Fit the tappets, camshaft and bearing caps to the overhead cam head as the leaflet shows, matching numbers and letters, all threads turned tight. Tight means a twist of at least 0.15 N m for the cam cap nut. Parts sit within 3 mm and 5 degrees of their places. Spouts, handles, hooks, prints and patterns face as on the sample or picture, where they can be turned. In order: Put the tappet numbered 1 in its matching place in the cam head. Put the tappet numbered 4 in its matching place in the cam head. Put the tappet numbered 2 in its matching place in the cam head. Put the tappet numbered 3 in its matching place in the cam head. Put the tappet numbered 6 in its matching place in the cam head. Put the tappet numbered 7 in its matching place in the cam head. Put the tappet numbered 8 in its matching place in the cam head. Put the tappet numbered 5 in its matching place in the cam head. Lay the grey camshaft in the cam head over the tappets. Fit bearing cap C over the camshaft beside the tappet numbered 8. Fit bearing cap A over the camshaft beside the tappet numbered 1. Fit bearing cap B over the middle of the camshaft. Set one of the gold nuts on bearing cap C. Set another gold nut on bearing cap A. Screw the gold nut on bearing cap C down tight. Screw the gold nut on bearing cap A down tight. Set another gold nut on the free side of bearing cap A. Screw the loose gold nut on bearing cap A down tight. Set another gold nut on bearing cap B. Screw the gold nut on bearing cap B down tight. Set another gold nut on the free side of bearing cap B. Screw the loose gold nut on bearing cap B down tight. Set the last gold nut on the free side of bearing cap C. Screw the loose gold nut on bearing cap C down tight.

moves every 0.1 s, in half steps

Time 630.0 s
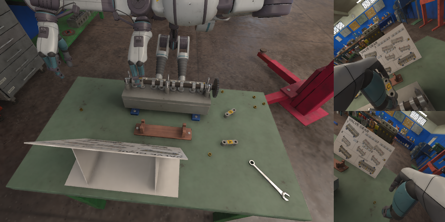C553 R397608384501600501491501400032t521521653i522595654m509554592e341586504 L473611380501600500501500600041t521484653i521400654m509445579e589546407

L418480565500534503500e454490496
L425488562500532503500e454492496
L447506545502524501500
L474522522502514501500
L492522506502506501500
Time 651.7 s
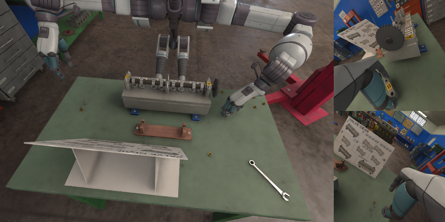C553 R397608384500600500491500400032t521521653i522595654m509554592e341586504 L584655372500600500589500545041t521484653i522400655m509446581e677595470

L470422483500508500500e487476469
L461424478500520500500e478476451
L458440476500532500500
L458450476502536501500
L457450477503536500500
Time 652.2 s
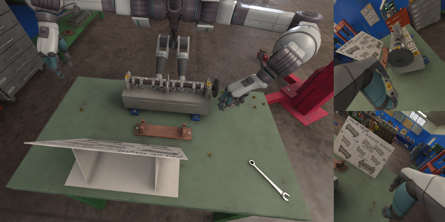C553 R397608384500600500491500400032t521521653i522595654m509554592e341586504 L575637366500600500597500526041t522484653i522400655m509445579e671589457

L454450480501536498500
L451450480500538500500
L450452482500538500500e453476435
L450452485500536500500
L451452488500536500500
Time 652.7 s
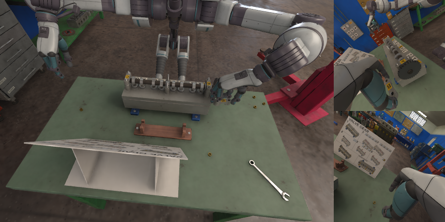C553 R397608384500600500491500400032t521521653i522595654m509554592e341586504 L562624361500600500600500491041t522484653i522400655m509445579e659584439

L449454489500536500500
L447454492501536498500
L447452495501536498500e441474443
L446454499500536500500e440470447
L446454502500536500500
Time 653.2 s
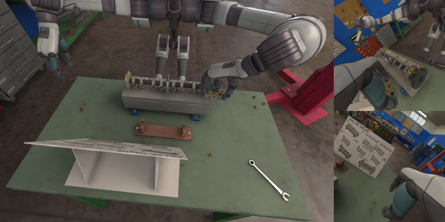C553 R397608384500600500491500400032t521521653i522595654m509554592e341586504 L548612360500600500591500459041t522484653i522400655m509445579e644579424

L445454507500536500500
L445460509501536498500
L444458514500538500500
L445460519500538500500e437476463
L447460523500536500500e440474469
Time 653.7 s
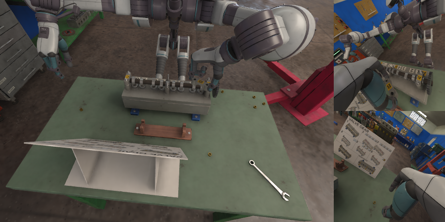C553 R397608384500600500491500400032t521521653i522595654m509554592e341586504 L534600363500600500571500430041t522484653i522400655m509445579e627574413

Re500500500 L449460528501536498500e439472473
L448466532501536498500
L448470535500536500500
L450472539500536500500
L450478544500536500500e446482481
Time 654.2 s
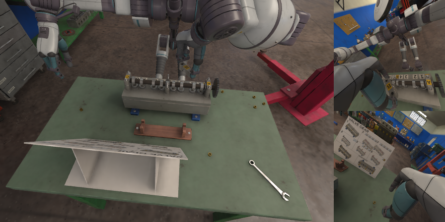C553 R397608384500600500491500400032t521521653i522595654m509554592e341586504 L520591371500600500544500410041t522484653i522400655m509445579e612569406

L452486549500536500500e452486483
Re500498500 L454496550501536498500e457496486
L460514548500536500500e459502484
L466538544501536498500e466518485
L473548535500538500500e469524484
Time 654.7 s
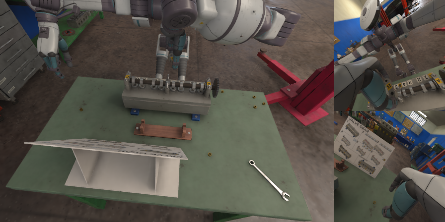C553 R397608384500600500491500400032t521521653i522595654m509554592e341586504 L508592384500600500511500401041t522483653i522400655m509445579e601568402

L481560526502536501500e475524487
L487564515502536501500e478506492
L494566508500534500500e481486498
L496556505500526500500e490478502
L499540504500516500500e494490501
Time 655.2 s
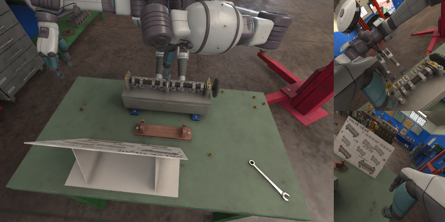C553 R397608384500600500491500400032t521521653i522595654m509554592e341586504 L505609388500600501480500402041t522483653i522400655m509445579e596569400

L500520503500508500500
hold
hold
hold
hold
L498506499498500499500
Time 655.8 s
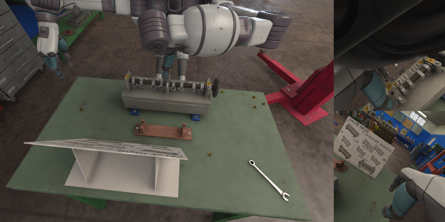C553 R397608384500600500491500400032t521521653i522595654m509554592e341586504 L505611389500600501476500403041t522483653i522400655m509445579e595569400

L500512497498498499500
L500514497
L501510498
L500508500
L499510502
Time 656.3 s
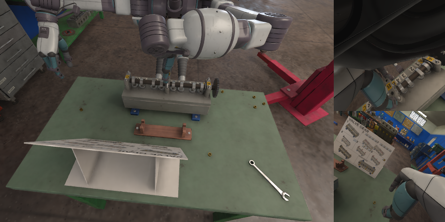C553 R397608384500600500491500400032t521521653i522595654m509554592e341586504 L505614388500600500477500403041t522483653i522400655m509445579e596571400

L499518502
L500524500
L501528498e500512497
L500528500e501510498
L500522500e503506500
